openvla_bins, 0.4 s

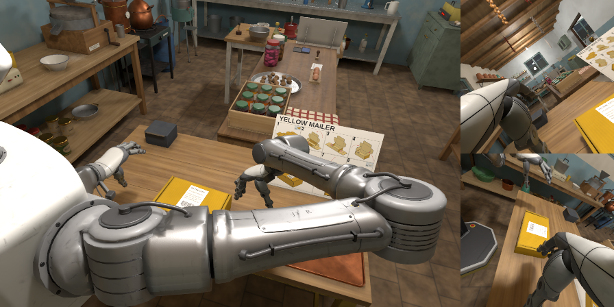R 71 149 891, 5 89 46, -75 -27 61, 104, tips 9 -10 133, 25 112 135, 7 113 135, -12 114 131. L -322 46 963, 17 29 94, -32 92 -23, 104, tips 9 10 133, 25 -112 135, 7 -112 135, -11 -113 132. Base. Camera 885, 5 -78 -63

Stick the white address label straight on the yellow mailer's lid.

127 128 126 128 128 128 255 128 128 128 128 128 128 128 128 128 128 128 128 128 128 126 128 128 128 255 128 128 128 128 128 128 128 128 128 128 128 128 128 128 128
